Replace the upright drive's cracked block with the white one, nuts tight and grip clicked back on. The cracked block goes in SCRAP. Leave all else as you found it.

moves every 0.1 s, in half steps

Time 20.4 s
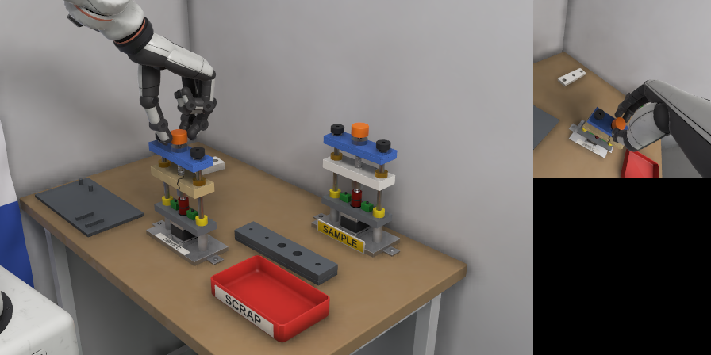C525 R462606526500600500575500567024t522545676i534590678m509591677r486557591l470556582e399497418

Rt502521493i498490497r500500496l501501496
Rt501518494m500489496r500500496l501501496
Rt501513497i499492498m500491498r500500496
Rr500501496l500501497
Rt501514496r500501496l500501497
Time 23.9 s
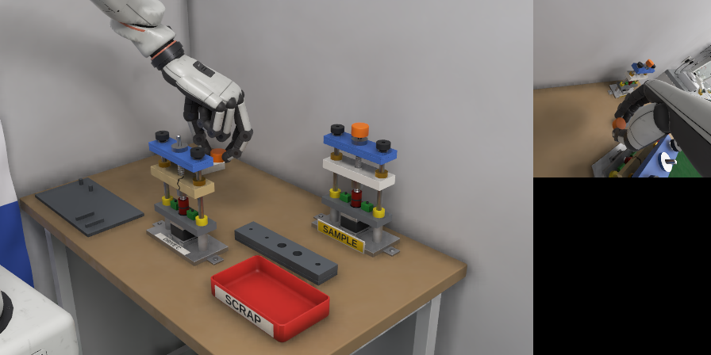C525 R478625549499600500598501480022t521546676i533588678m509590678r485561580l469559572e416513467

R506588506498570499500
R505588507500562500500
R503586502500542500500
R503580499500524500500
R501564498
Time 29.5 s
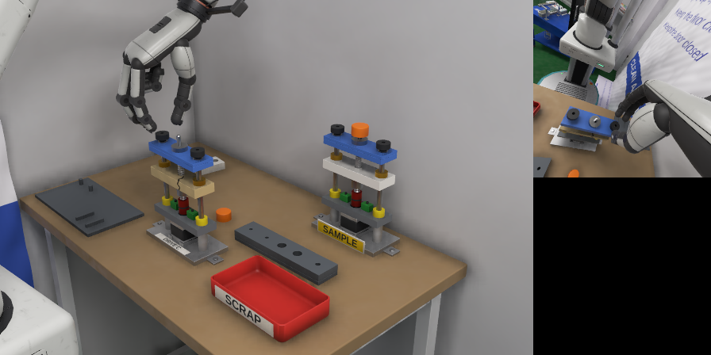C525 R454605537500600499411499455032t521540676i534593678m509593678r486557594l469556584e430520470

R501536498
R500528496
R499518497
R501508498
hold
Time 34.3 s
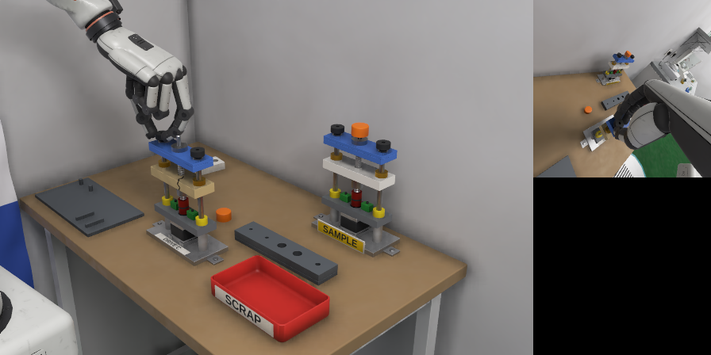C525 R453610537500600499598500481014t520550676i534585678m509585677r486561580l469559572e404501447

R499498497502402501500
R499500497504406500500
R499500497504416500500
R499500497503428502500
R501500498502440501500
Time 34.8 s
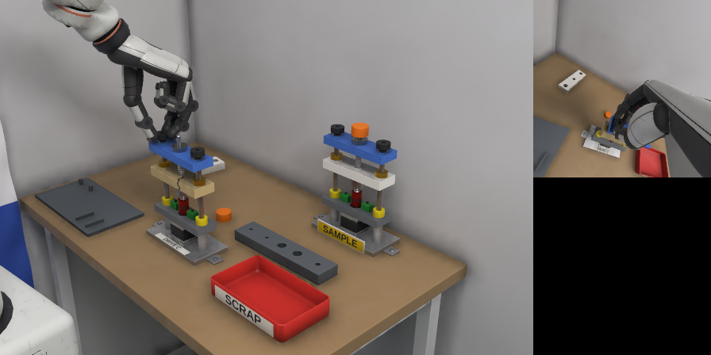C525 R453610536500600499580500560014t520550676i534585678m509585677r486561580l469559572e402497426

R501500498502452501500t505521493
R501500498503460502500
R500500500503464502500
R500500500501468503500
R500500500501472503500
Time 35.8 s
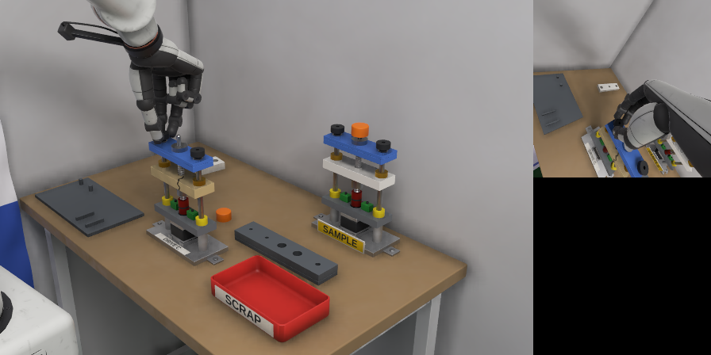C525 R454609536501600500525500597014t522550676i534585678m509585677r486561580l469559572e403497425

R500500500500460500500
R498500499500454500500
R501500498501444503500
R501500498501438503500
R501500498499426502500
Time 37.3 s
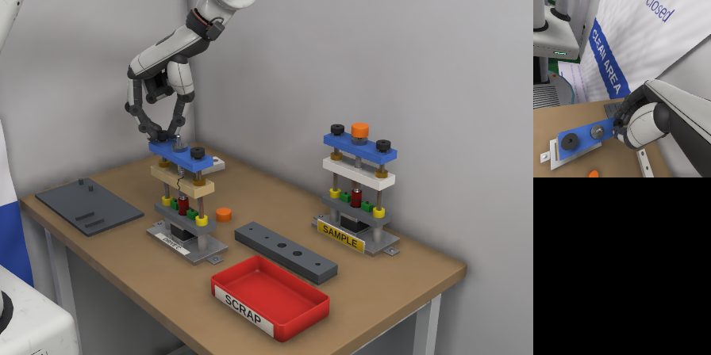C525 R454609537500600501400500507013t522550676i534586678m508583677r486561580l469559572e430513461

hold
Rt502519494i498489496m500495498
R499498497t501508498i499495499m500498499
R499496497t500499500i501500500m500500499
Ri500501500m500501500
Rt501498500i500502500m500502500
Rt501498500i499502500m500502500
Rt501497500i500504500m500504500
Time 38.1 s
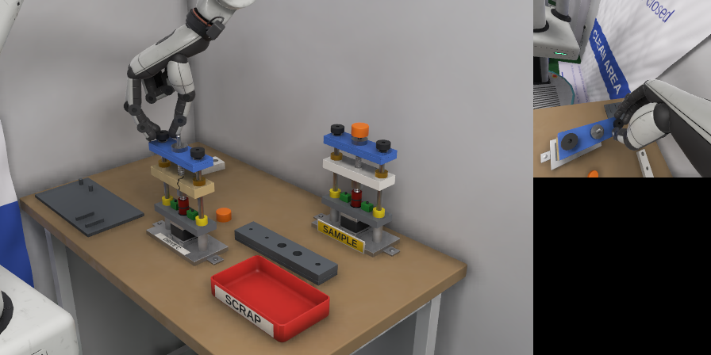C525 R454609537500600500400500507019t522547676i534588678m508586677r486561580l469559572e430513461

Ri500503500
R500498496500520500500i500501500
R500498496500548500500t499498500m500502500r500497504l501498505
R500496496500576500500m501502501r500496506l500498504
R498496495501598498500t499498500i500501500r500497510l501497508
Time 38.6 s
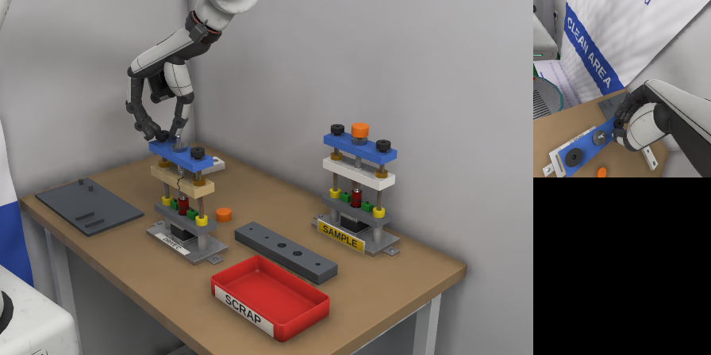C525 R454609537500600499408500538025t522543676i534590678m508590677r486559583l469558576e427509454

R498496495503604499500l500499505
R498496495504602497500r500500506l500500505
R498496495504594497500l500500502
R496496495504584497500r500500503l501500502
R497496496504574497500l501500502
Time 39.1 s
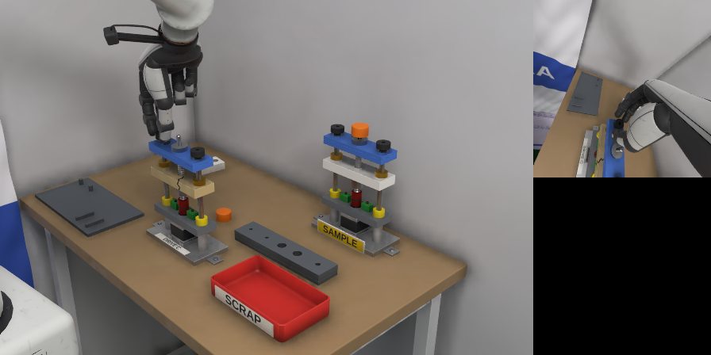C525 R454609536499600499472501596027t522542676i534591678m509591678r486557592l469556582e412499434

R499496497502564497500r500500502l501500502
R499496497502556497500l500499502
R497498498502546497500
R497498498501542498500
R498496499501538498500
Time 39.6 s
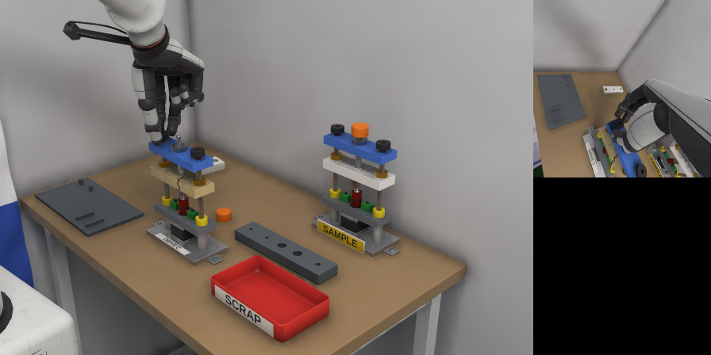C525 R453609536499600500523500597027t522542676i534591678m509591678r486557594l469555585e403497425

R500498500499532497500
R500498500499530497500
R498498499501528498500
R498498499501528498500
R498498499499530497500
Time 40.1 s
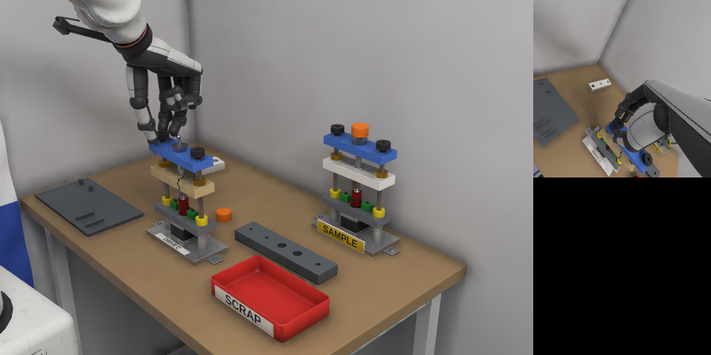C525 R453609536500600500550500587027t522542676i534591678m509591678r486557594l469555585e401497423

R500498500498532499500
R500498500500536500500
R498498499500542500500
R498500499498548499500
R500500500498560499500
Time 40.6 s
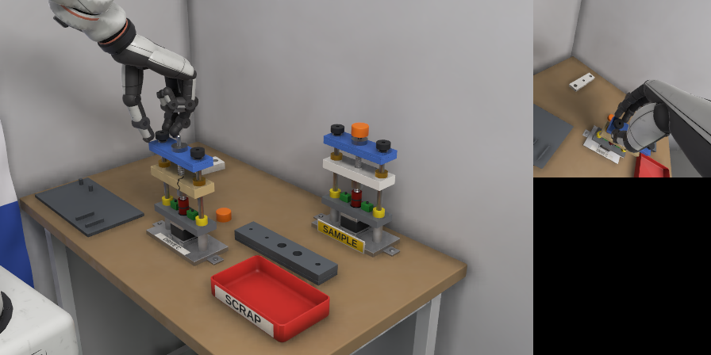C525 R453609536499600500578500563027t522542676i534591678m509591678r486557594l469555585e401497425

R499500502498576499500
R499496502499586497500
R499494502498590499500
R502492501497594501500
R502496501496598500500
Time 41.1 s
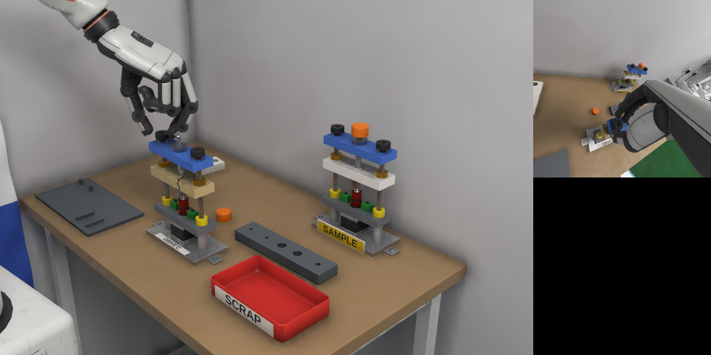C525 R453607537500600502599500489027t522542676i534591678m509591678r486557594l469555585e404500442

R499498502496602500500
R497500501497606501500
R500502500498608503500
R501504498498608503500
R502504497498608503500
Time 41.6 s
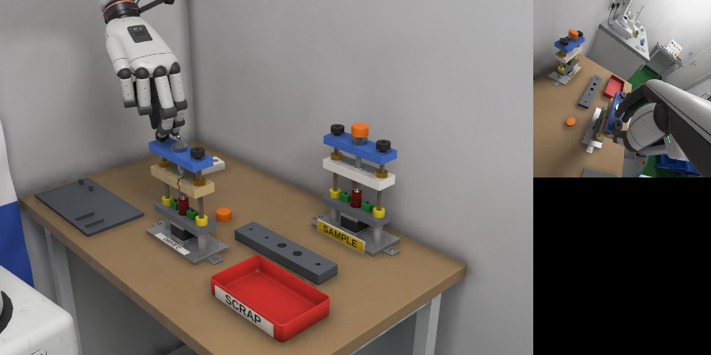C525 R454607538502600500545500411027t522542676i534591678m509591678r486557594l469555585e411513469

R502508497500608504500
R501512498500608504500
R502510497501608503500
R500506496503606504500
R500502496503604504500
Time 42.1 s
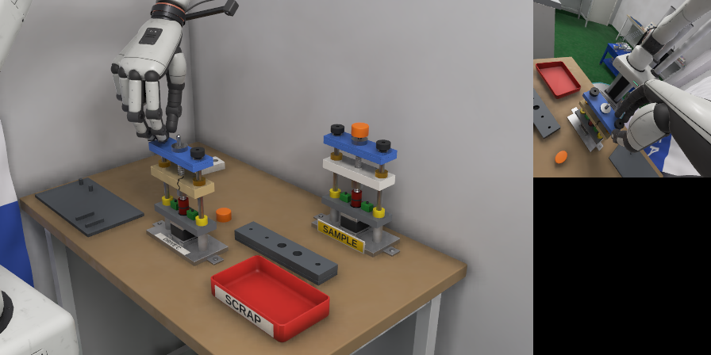C525 R454609537502600499449500414027t522542676i534591678m509591678r486557594l469555585e425523477

R500498496503598504500t499501500i499498500m500498500
R499496497504570505500t499504500i499495500m500495500
R499496497505542503500m500495500
R498498499505518503500i500495500m500500499
R500498500503506502500t500503501i501500500m500502500
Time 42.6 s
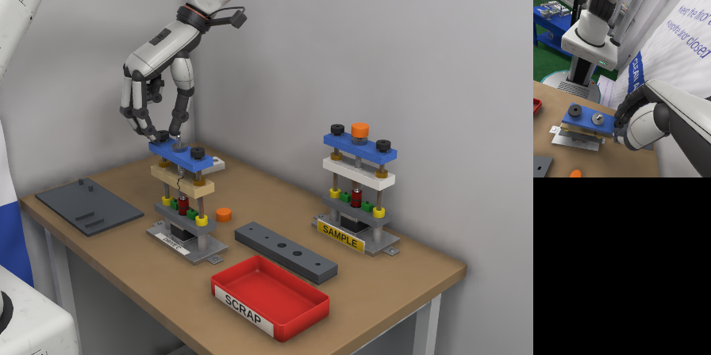C525 R454609537501600499411500455020t521546676i534587678m509588678r486557594l469555585e430520471

Ri500501500m500502500
Rt500499500i500498499m500500501
R499498497t501504498i499494499m500497499r500500499l501500499
Rt501511496i499491498m500493497r500500496l501501496
R499498497502488501500t502518494i498488497m499491496
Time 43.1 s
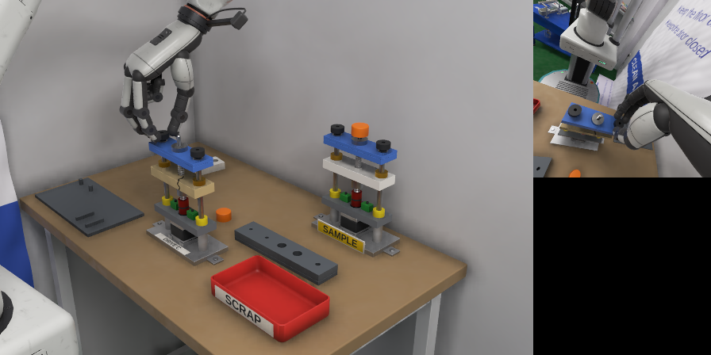C525 R454609537500600500411500454016t521549676i534586678m509587677r486557591l470556582e430520471

R500498500502464501500t501514496i498491497m499494498r500500496l501501496
R498498499500438500500t502515496i498490497m500493498r500500496l501501496
R497496501498418499500t501517494i498489496m500492497r500500496
R496498500498408499500t502521493i498487496m500491496r500501496l500501497
R496498500498398499500r499501496l500501497
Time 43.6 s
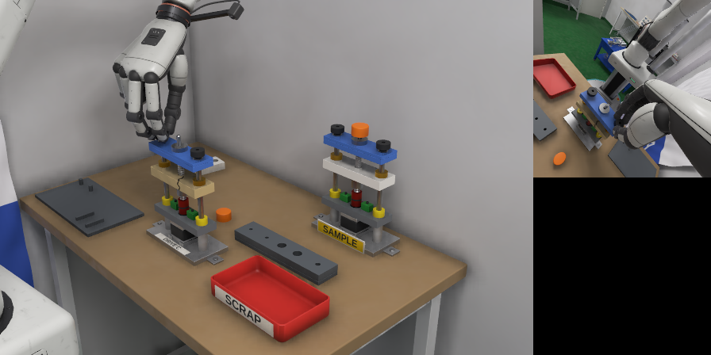C525 R454609538499600501460500408013t522551676i535585678m508586677r486558586l470557577e425523477

R497496498498394499500t501520493r499501496l500501497
R497496498499394497500r499501496l500501497
R497496498499392497500
R497496496499392497500r500502497l500501498
R497496496499392497500
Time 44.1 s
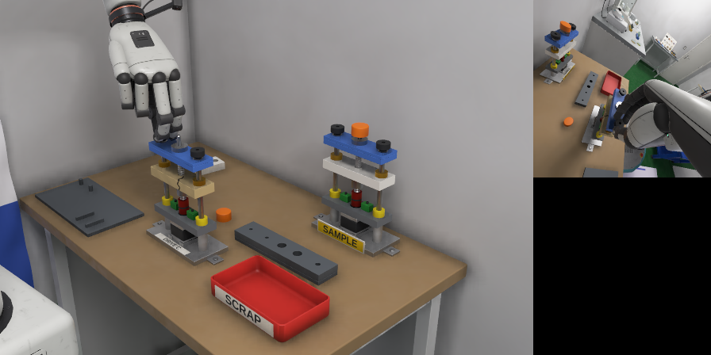C525 R453609538499600500547500412013t522551676i535584678m508586677r486559581l469559573e411513469

R497496496501392498500
R498496495500394500500i497488496r500502499
R498496495500394500500
R498496495501396498500
R498496495503398499500
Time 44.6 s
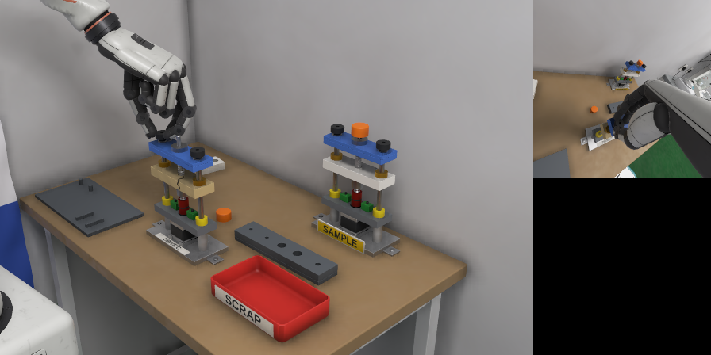C525 R453609537500600499600500502013t521550676i534584678m508586677r486561579l469559572e404500444

R501496494503404499500
R501496494504414500500
R500498496503424502500
R502496497502436501500
R502496497502448501500
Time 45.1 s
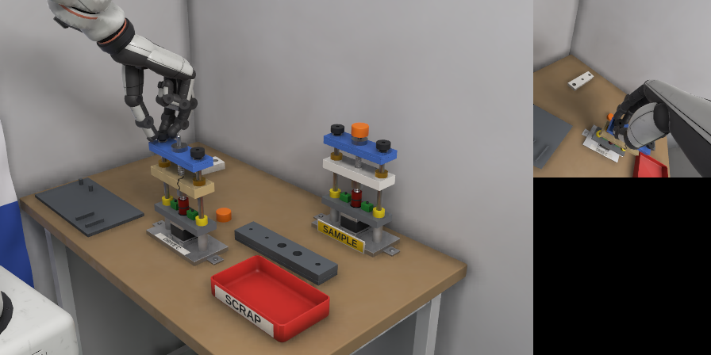C525 R453609536500600499576501565013t521551676i534584678m508586677r486561579l469559572e402497425

R502496497503458502500
R502496497503464502500
R502496497503468499500
R503496499501470498500
R503496499500472500500
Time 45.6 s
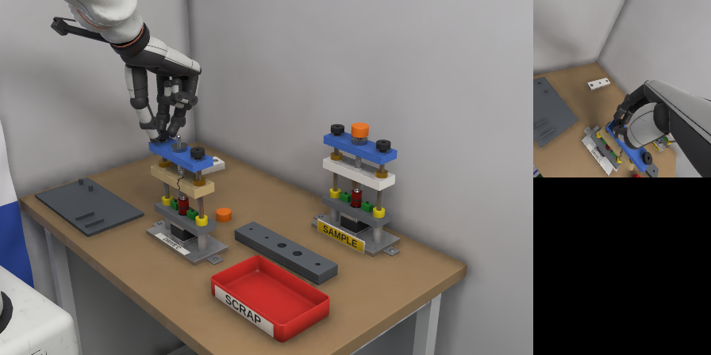C525 R453609536501600499547500589013t521550676i534584678m508586677r486561579l469559572e401497423

R503496499501470503500
R504498497502470501500
R504498497502468501500
R503498499500466500500
R503498499499462502500
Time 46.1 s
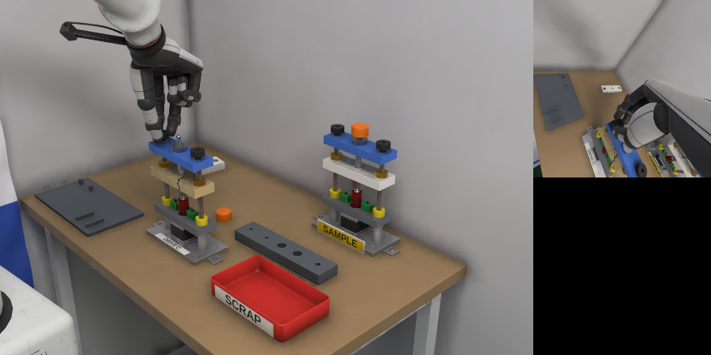C525 R453609536501600499518500598013t522550676i534584678m508585677r486561579l469559572e403497425

R503496499501456503500
R503496499501450503500
R503496499502442501500
R503498499501430503500
R503498499501428503500t500514495i498491497m500495498
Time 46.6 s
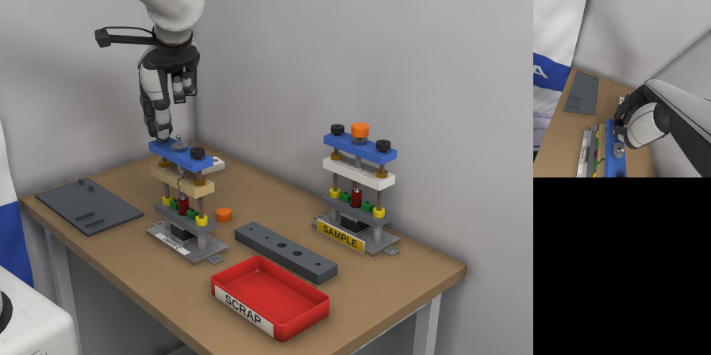C525 R454609536501600500471500596013t522550676i534584678m508585677r486561579l469559572e411498433

R503498499499448502500t500504499i499497499m500498499
R502496501499474502500t500499500i500501500m500501500
R500496500499490502500t500499500i500501500m500502500
R501498498t499499500i500502500m500503500
Rt499499500i500502500m500503500
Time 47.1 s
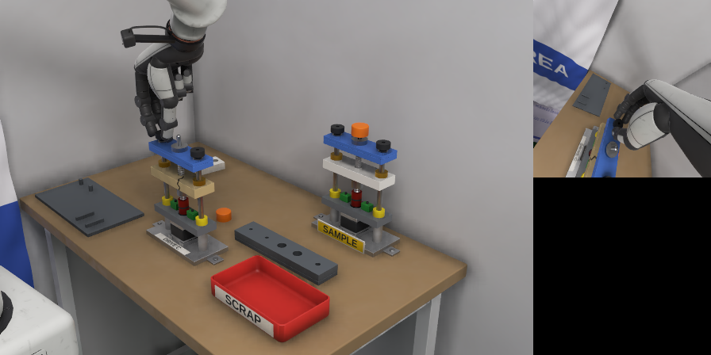C525 R454609536501600501447500585019t523547676i535587678m508588677r486561579l469559572e416500439

Rt499497500i500503500m500503500
R499500497499500502500i500503499m500501500
hold
R497498496500516500500t500498500i499502500r500500504l500500503
R497498496500542500500m500501500r500499506l501497507
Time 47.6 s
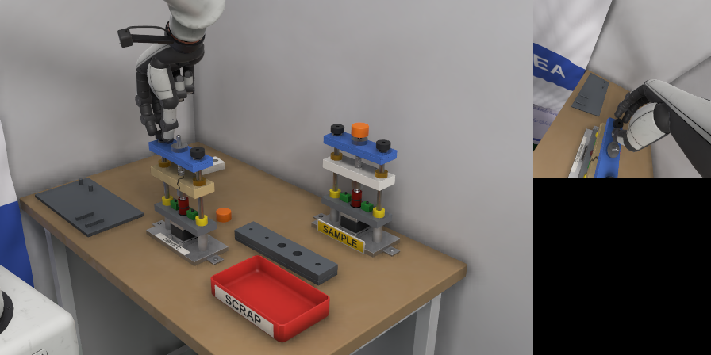C525 R454609536500600500455500589025t522544676i534591678m508589677r486561581l469559574e416500438

R497496496500560500500t500498500m501501501r500495507l500498505
R497498496501568498500m501502501r500497508l501497507
R497498496501566498500r499500505l501499506
R495498497501556498500r500501505l501498504
R497496498501548498500r500500503l501500502
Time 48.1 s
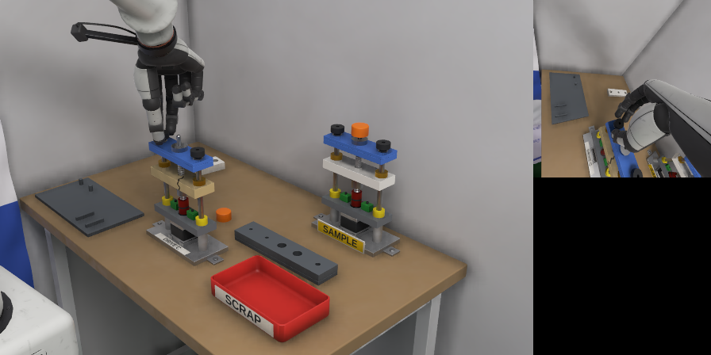C525 R453609536499600500511500599027t522542676i534591678m509591678r486558591l470555583e405497428

R498496499499542497500l500500501
R498498499499536497500r500499502
R498500499501532498500l500500501
R498498499501530498500
R498498499499528497500
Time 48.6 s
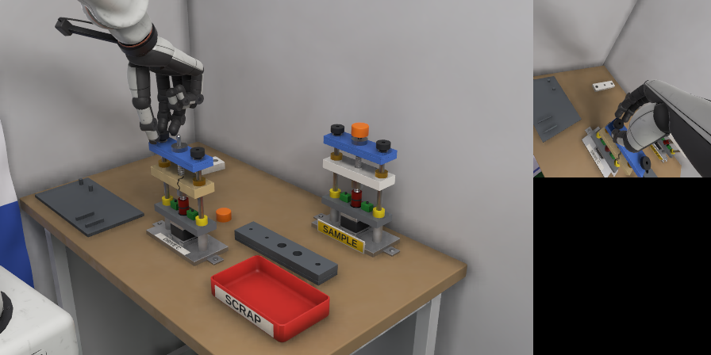C525 R453609536499600500542500591027t522542676i534591678m509591678r486557594l469556585e402497423

R498498499499528497500
R498498499500528500500
R498498499500530500500
R500500500498534499500
R500500500498540499500
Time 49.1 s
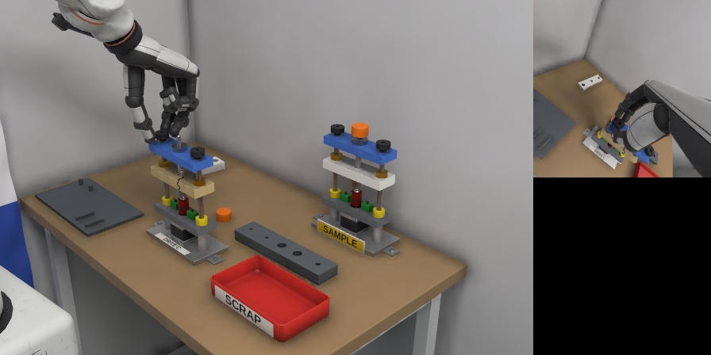C525 R453609536500600500567501575027t522542676i534591678m509591678r486557594l469556585e401497423

R500498500500548500500
R498498499501556498500
R500500500499572497500
R499498502498588499500
R499496502497596501500
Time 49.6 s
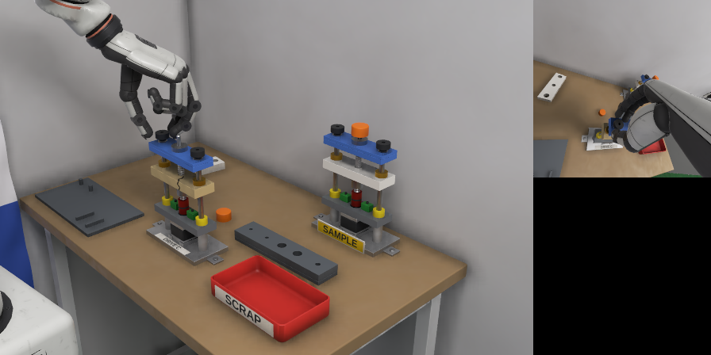C525 R453608537500600501598500518027t522542676i534591678m509591678r486557594l469556585e402498432

R499492502496598500500
R500494500496600500500
R500498500497602501500
R500502500497606501500
R500502500496606503500
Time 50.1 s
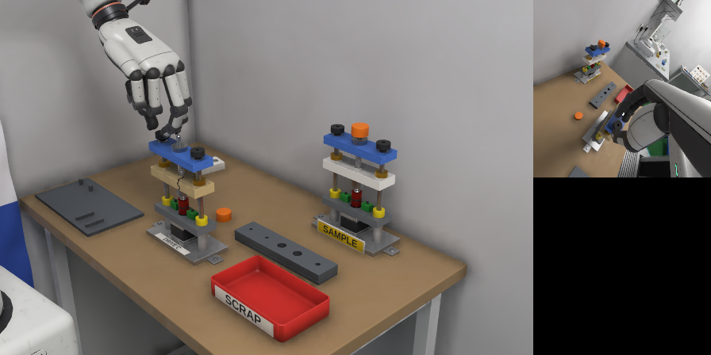C525 R453607537502600501571499430027t522542676i534591678m509591678r486557594l469556585e406506459

R500504500498606503500
R501504498498606503500
R502506497500606504500
R502510497500608504500
R502512497500606504500
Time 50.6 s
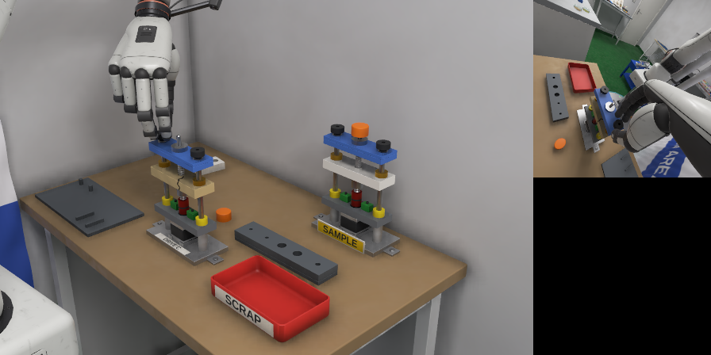C525 R454608538501600499479500402027t522542676i534591678m509591678r486557594l469556585e419520476

R502508497503606504500
R500502496503600504500
R498498495503596504500t500499500i500499500
R499498497503576504500t500503500i500495500m500495500
R499496497505550503500
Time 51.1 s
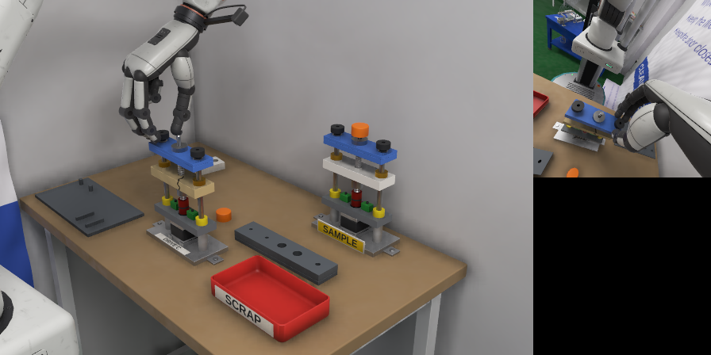C525 R454609537501600498414500449024t522543676i534589678m509590678r486557594l469556585e430522473

R499498497505524503500i500494500m500495500
Rt499503501i500496500m500501500
R500498500503502502500i500499500
Rt500503500
Ri499495499m500496499r500500499
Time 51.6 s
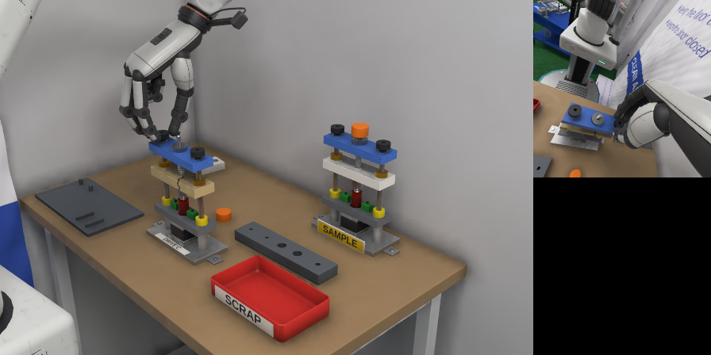C525 R454609537500600500411500455019t521548677i534587679m509590678r486557594l469556585e430520471

Rt501510497i498491498m499492498r500500497l501500497
R499498497500482500500t502518494i498487496m499488496r500500496l501501496
R500498500500456500500t502522492i497485495m499488495r500500496
R499498502500432500500r500500496l501501496
R497498501500414500500t502522492i497485495m500488495r500500496
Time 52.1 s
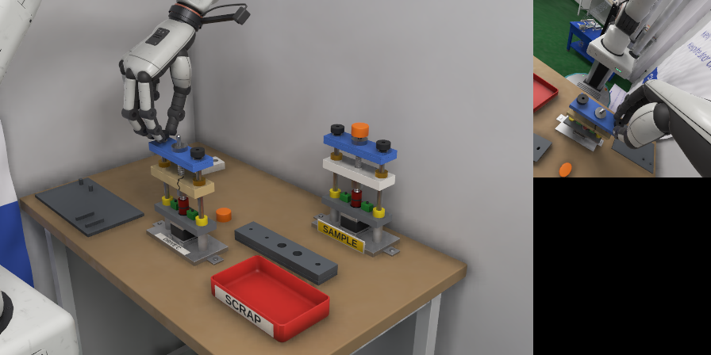C525 R454609537499600501433500426013t522550676i534585679m508586677r486557588l470557579e429522474

R497498501500402500500r500500496l501501497
R496498500498394499500r500501496l500501497
R496498500499390497500
R497496498499390497500t502520493i497486495m499489496r499501496l500501497
R497496498499390497500
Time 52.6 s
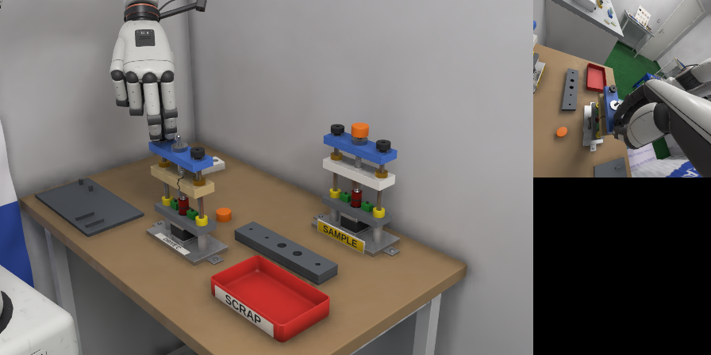C525 R453609537499600500526501403013t522550676i534584678m508585678r486558583l470558575e416517474

R497496498499390497500t501520493m500490496r499501497l500501497
R497496496498390499500t501519494i497487496r500502498
R497496496500390500500t501518494i497488496m500491496r500502498l500501498
R497496496501392498500t502518494
R497496496503392499500t502517495i498489497m500492497r499502499
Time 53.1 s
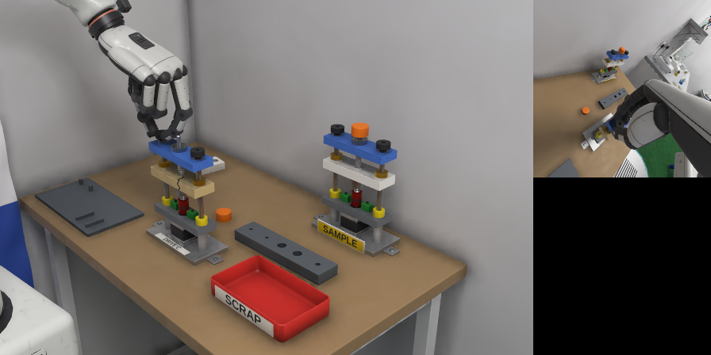C525 R453609537500600499596500472014t521549676i534583678m508585677r486560580l469560572e405503453

R497496496503394499500t502516495i498490497
R498498495503400499500
R498498495503404499500t502514496i498492497m500493498
R498498495502416501500t502513496m500494498
R498498495502428501500t501512497
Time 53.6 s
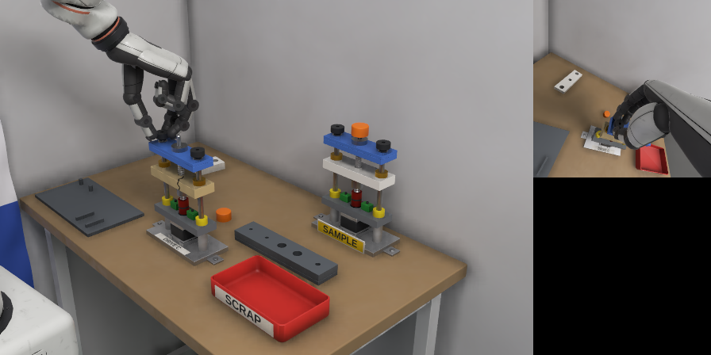C525 R453609536500600499584501555014t521549676i534584679m509585678r485561580l469560572e402497428

R498498495502440501500t501511497i498492498
R500498496503450502500
R500498496503460502500m500494497
R500498496502464501500t501509497i498493497
R499498497502468501500t501508498m500496498
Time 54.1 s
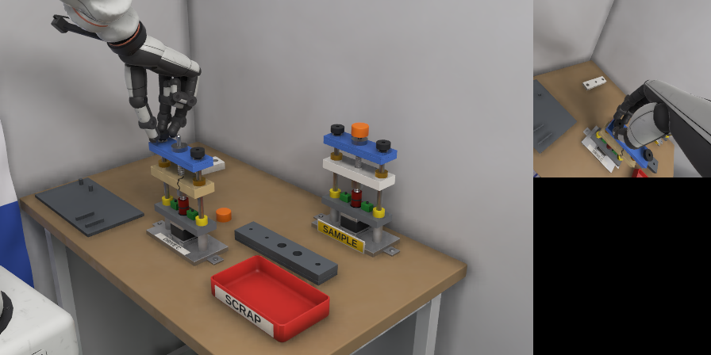C525 R453609536500600499556500583015t521549676i534584679m509586678r485561580l469560572e401497423

R500498496502470501500t501507498i499494498
R502498497502472501500t501512497i499492498m500494498
R502498497500470500500t502517495i498489497m499492497
R501498498499468502500
R502498497501466503500t501515495
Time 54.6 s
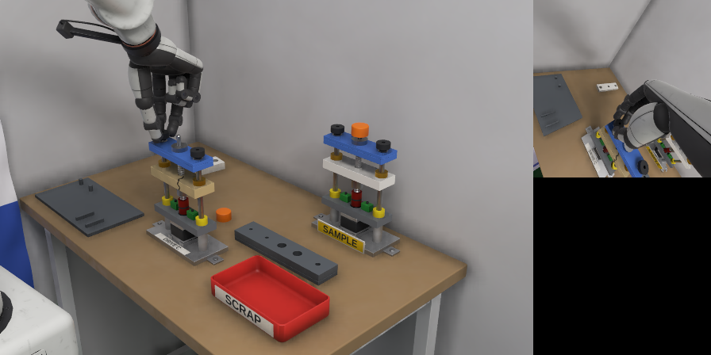C525 R453609536501600499527500596014t522549676i535584679m508585678r485561580l469560572e402497424

R502498497501464503500t500511497i498491497m500494498
R502498497501460503500t500510497i498492497m501495498
R501498498499454502500t500508497m501496498
R501498498502444501500i498493497
R501498498501436503500
